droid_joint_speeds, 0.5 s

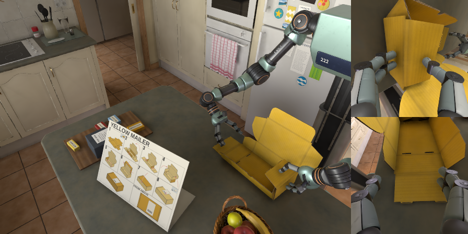R joints 20 21 60 73 -95 -15, 494 -227 44, -3 82 -57, 100 4 0, 114, tips 0 -67 146, 12 64 148, -12 65 147. L joints 16 4 84 46 -96 98, 511 110 78, 3 -66 -75, 2 -75 66, 51, tips 0 35 146, 12 -34 147, -12 -34 147. Torso joints 878. Base. Camera 1219 407 942, -41 -66 -63, -83 56 -4

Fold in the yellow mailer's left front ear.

[0.02, -0.07, 0.23, -0.37, 0.00, 0.21, 0.00, 0.000, -0.051, -0.037, 0.000, 0.062, -0.035, 0.000, 0.061, -0.035, 0.00, 0.00, 0.00, 0.00, 0.00, 0.00, 0.61, 0.000, 0.002, -0.002, 0.000, 0.000, 0.000, 0.000, 0.000, 0.000, 0.000, 0.000, 0.000, 0.000]
